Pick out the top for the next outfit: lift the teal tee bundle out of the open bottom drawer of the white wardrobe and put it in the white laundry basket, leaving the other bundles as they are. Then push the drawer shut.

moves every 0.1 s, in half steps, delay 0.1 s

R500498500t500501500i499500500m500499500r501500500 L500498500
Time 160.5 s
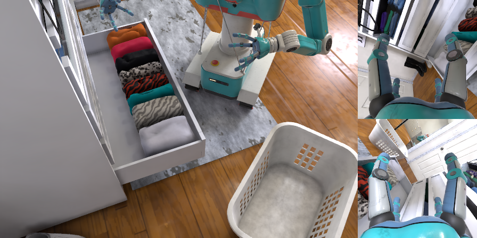C554 R421708546553507415419473448126t500427623i572500623m500572623r428500623e428660636 L546704473402507484487530594126t500573623i573500623m500427623r427500623e650736518

R502504496498504507500t500509500i491500500m500491500r509500500
R505512486493512515500t500512500i488500500m500488500r512500500
R508524477489520525500t500511500i489500500m500489500r511500500 L501496502
R510534466487526537500t500508499i490500499m500490499r510500499
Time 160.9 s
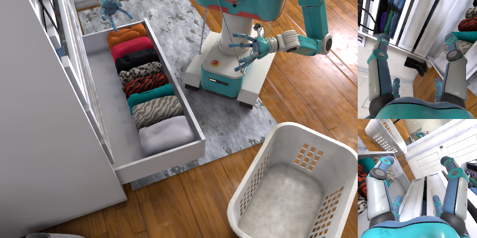C554 R421710543547508412419465453112t500437624i563500624m500563624r437500624e429661637 L546704473402507484487530595126t500573623i573500623m500427623r427500623e650736518

R512540459489530543500t500506500i490500500m500490500r510500500
R513544453491534546500t500505500i496500500m500496500r504500500
R515548449498536548500t500505500i495500500m500495500r505500500
R517552445507536547500t500499501i493500500m500493500r507500500
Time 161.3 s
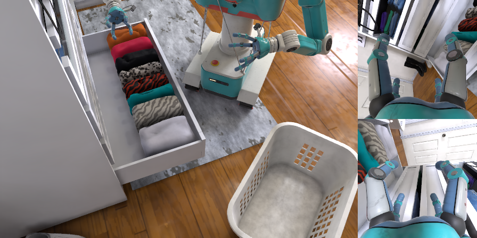C554 R424720534522512403427437475096t500445623i554500623m500554623r446500623e434674642 L546704474402507484487530595126t500573623i573500623m500427623r427500623e650736518

R517556443515534544500t500512500i474500497m500474497r526500497
R518560440522536541500t500502500i499500500m500499500r501500500
R521560437529538536500t500504499i499500500m500499500r501500500
R520558439535538531500t500497499i512500500m500512500r488500500
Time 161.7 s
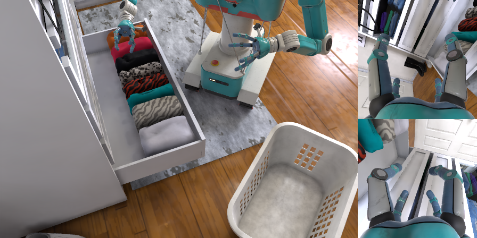C554 R427733520491526404445418483077t500451624i541500623m500541623r459500623e441694641 L546704473402507484487530595126t500573623i573500623m500427623r427500623e650736518

R518554440542536524500i507500500m500507500r493500500e485574415
R520552443546534516500t500499500e474562393
R519550449551528509500e471552380
R520550453556518506500
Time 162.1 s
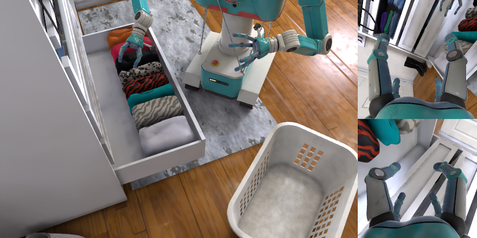C554 R431746507463550422453417470087t500449623i550500623m500550623r450500623e440712624 L546704473402507484487530594126t500573623i573500623m500427623r427500623e650736518

R519546459560508504500
R519540461560502498500
R520532466560494494500
R522530469559488492500
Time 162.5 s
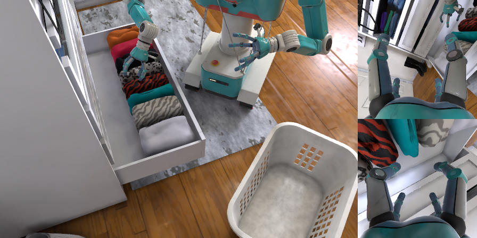C554 R436756499459577451452436439088t500449623i550500623m500550623r450500623e435718597 L546704473402507484487530595126t500573623i573500623m500427623r427500623e650736518

R523530478555488490500
R527528483551486488500
R526522488542488486500
R522516493531490488500
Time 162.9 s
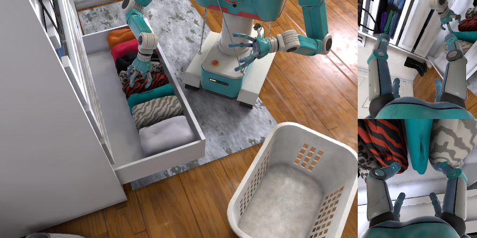C554 R441763495469593481457469415088t500449623i550500623m500550623r450500623e435718575 L546704473402507484487530595126t500573623i573500623m500427623r427500623e650736518

R515510497517494493500
R504502499506498498500
hold
hold
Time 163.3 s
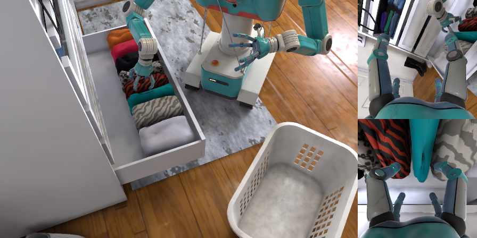C554 R444766494474596491459481411088t500449623i550500623m500550623r450500623e436718568 L546704473402507484487530595126t500573623i573500623m500427623r427500623e650736518

hold
hold
R501496502
hold
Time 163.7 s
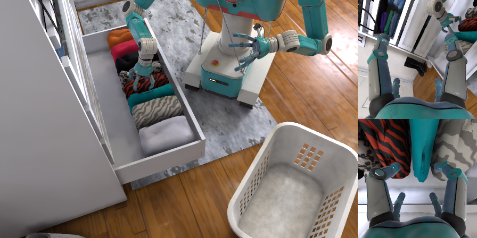C554 R444766494474596491459480411088t500449623i550500623m500550623r450500623e436718568 L546704473402507484487530595126t500573623i573500623m500427623r427500623e650736518

hold
R500498500
R498516494
R496536488
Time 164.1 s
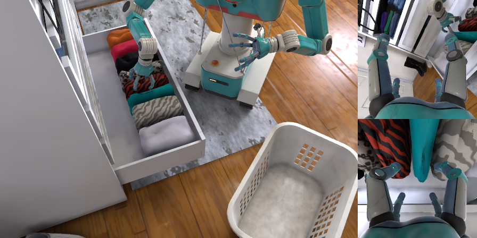C554 R444766494474596491459480411088t500449623i550500623m500550623r450500623e436718568 L546704473402507484487530595126t500573623i573500623m500427623r427500623e650736518

R495546484
R495542484
R497534490
R495524496
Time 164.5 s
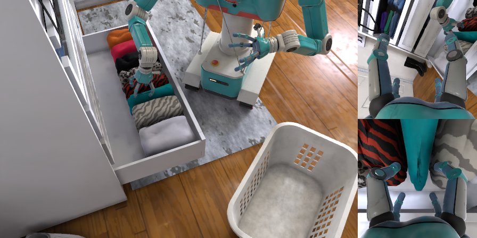C554 R443776491474596491459481411088t500449623i550500623m500550623r450500623e439720566 L546704473402507484487530595126t500573623i573500623m500427623r427500623e650736518

R494518499
R493524500
R491530501501500502500i501500501
R492534503
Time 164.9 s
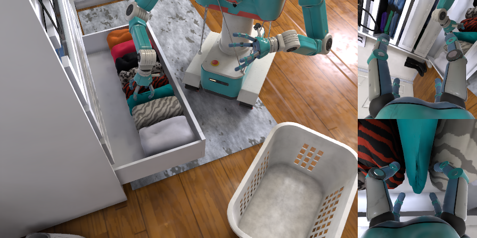C554 R442778490475596490459480411090t500447623i550500622m500550623r450500623e440720566 L546703474402507484487530594126t500573623i573500623m500427623r427500623e650736518

R491538504
R491540504t500503501i501500502
R491530501
R492530503t500503500
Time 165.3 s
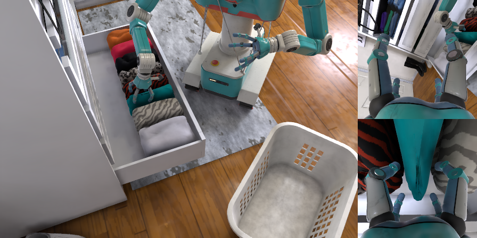C554 R441783490475596490459480411091t500448623i552500623m500552623r448500623e441722566 L546704474402507484487530595126t500573623i573500623m500427623r427500623e650736518

R494526502r502500500e504500495
R494518502t500503500i495500500m500494500r505500500
R495514504t500507500i489500500m500488500r511500500
Rt500511499i483500499m500482499r517500499
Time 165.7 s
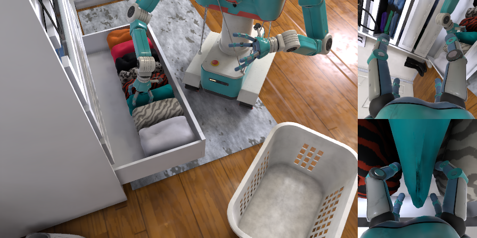C554 R440787489474596491459480411090t500449623i552500623m500552623r449500623e442722565 L546704474402507484487530594126t500573623i573500623m500427623r427500623e650736518

R498508504
Rt500508500i487500500m500487500r512500500
Rt500508500i485500500m500486500r512500500 Lt500496500i496500500m500504500r504500500
Rt500518498i469500495m500470495r527500495 Lt500495500i495500500m500505500r505500500
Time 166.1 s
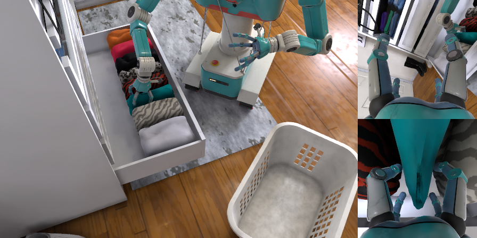C554 R440788489474596490459480411082t500454623i549500623m500549623r453500623e442722565 L546704474402507484487530595126t500573623i573500623m500427623r427500623e650736518

Rt500530492i453500484m500454484r543500485 Lt500495500i495500500m500505500r505500500
Rt500532490i451500481m500451481r545500482 Lt500496500i496500500m500504500r504500500
Lt500497500i496500500m500504500r504500500
Rt500525491m501457482r539501483 Lt500497500i496500500m500504500r504500500
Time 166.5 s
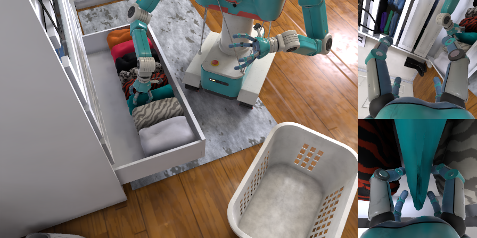C554 R440788489474596490459480411064t500463622i541500622m500540622r463500622e442722565 L546704473402507484487530595119t500566623i566500623m500434623r434500623e650736518

Ri460501483m501461483r535501485 Lt500497500
Rt500520493i463501485m501464485r534501485 Lt500498501i495500501m500505501r505500501
Ri464501485m501465485r534501485 Lt500489502i482500502m500518502r518500502
Ri465501485m501466485r535501485 Lt500499500i496500500m500504500r504500500
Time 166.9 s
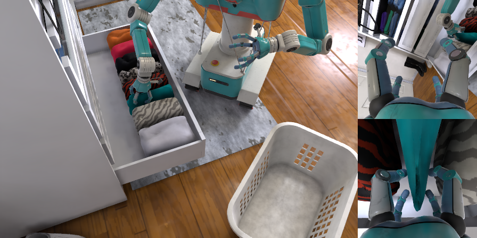C554 R439788489474596490459480411056t500466621i536500622m500535622r465500622e442722565 L546704473402507484487530595111t500563624i561500624m500439624r439500624e650736518

R499500506i465501485m501466485r535501485 Lt500492501i488500501m500512501r512500501
R499486506i465501485m501466485 Lt500505498i510500498m500490498r490500498
R501468504i465501485m501466485
R502448499i465501485m501466485
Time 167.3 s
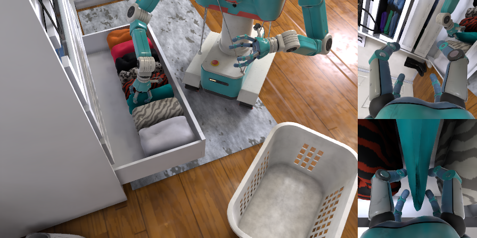C554 R439787490474596491459480411056t500465622i535500622m500535622r465500622e442722565 L546704473402507484487530595100t500559624i555500625m500445625r445500625e650736518

R500438500m501466485
R498424501m501466485 Lt500501500
R500412500m501466485
R502404499t500521492m501466485
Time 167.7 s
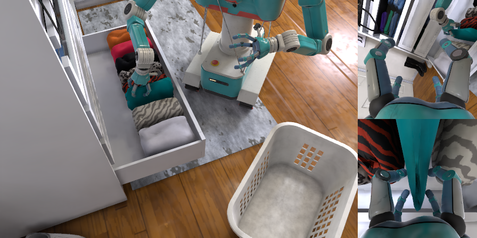C554 R439773490474596491459480411056t500465622i535500622m500535622r465500622e438719566 L546704473402507484487530595112t500563623i562500623m500438623r438500623e650736518

R503402500m501466485 L497500500
R501404502m501466485 L485504489505498494500
R504406502500502497500e479470485 L469508478511494487500
R511406495497506492500e476460478 L452510468515492479500
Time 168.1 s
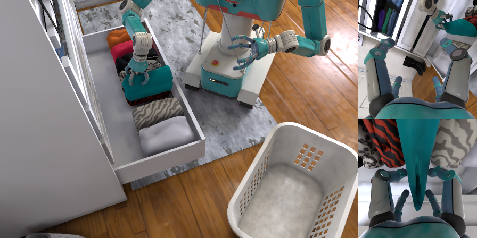C554 R440753490474596491459480411056t500465622i535500622m500535622r465500622e434713564 L544705472402511483487528595112t500563623i563500623m500437623r437500623e648737517

R523408483492512489500e472448471 L441512464518490474500
R536434471488518484500e481454467 L438512463522488472500
R544460463486522481500e494470468 L440510469522488472500
R549480459483524477500e509494471 L444506474522488469500
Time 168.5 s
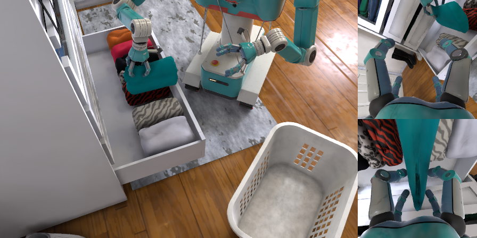C554 R445737485481597486448478417056t500465622i535500622m500535622r465500622e429704558 L532708464407531479484517597112t500563623i563500623m500437623r437500623e630739505

R552490459483522477500 L450502479522488469500
R550494461483522477500 L457498485520488470500
R549492459482524479500 L461496491520488470500
R549494462482524479500 L466496498523488471500e437460442
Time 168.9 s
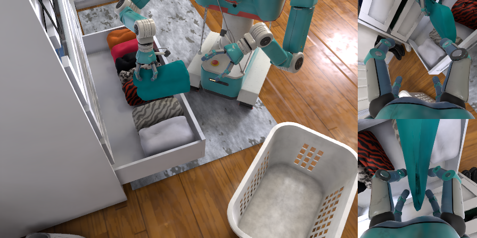C554 R457736476494597477431479431056t500465622i535500622m500535622r465500622e432705553 L521710459419555478477506597112t500563623i563500623m500437623r437500623e611735492

R549496462483522477500 L472494503523488471500e456450433
R547498463483522477500 L480492507522488472500e464446434
R544498468483520480500 L487490509518490474500e467452448
R536500474487516485500 L491492509515492479500e473462463
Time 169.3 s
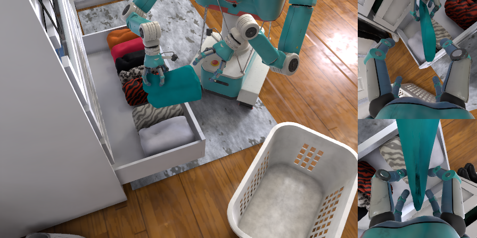C554 R467736467504594465417483446056t500465622i535500622m500535622r465500622e439711549 L516710460435574481469496595112t500563623i563500623m500437623r437500623e600725478

R526498481492512489500 L496492508509494486500e482472476
R513496491495506494500 L499494506505498494500e492486489
hold
hold
